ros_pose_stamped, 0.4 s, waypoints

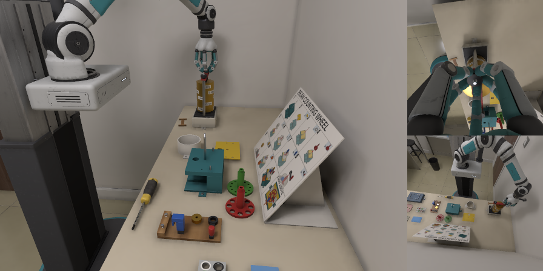R 454 497 254, 0 0 -100, 47 -88 0, 23, tips 0 -19 145, 16 -9 144, 15 13 145, -8 18 145, -19 -3 145. Base. Camera 524 -811 525, -6 90 -44, 100 6 -1
pose: {position: {x: 0.4537, y: 0.4975, z: 0.2539}, orientation: {x: 0.970, y: 0.241, z: -0.001, w: 0.001}}
gripper: {position: 0.0230}
thumb: {thumb_x: 0.0000, thumb_y: -0.0192, thumb_z: 0.1451}
index: {index_x: 0.0158, index_y: -0.0093, index_z: 0.1440}
middle: {middle_x: 0.0149, middle_y: 0.0130, middle_z: 0.1454}
ring: {ring_x: -0.0079, ring_y: 0.0178, ring_z: 0.1452}
little: {little_x: -0.0193, little_y: -0.0027, little_z: 0.1452}
base: {forward: 0.0000, left: 0.0000, turn_left: 0.000}

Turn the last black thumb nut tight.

pose: {position: {x: 0.4531, y: 0.4968, z: 0.2557}, orientation: {x: 0.983, y: 0.181, z: 0.001, w: 0.002}}
gripper: {position: 0.0076}
thumb: {thumb_x: 0.0000, thumb_y: -0.0035, thumb_z: 0.1362}
index: {index_x: 0.0001, index_y: 0.0052, index_z: 0.1321}
middle: {middle_x: -0.0085, middle_y: 0.0012, middle_z: 0.1313}
ring: {ring_x: -0.0026, ring_y: -0.0073, ring_z: 0.1311}
little: {little_x: 0.0055, little_y: -0.0050, little_z: 0.1313}
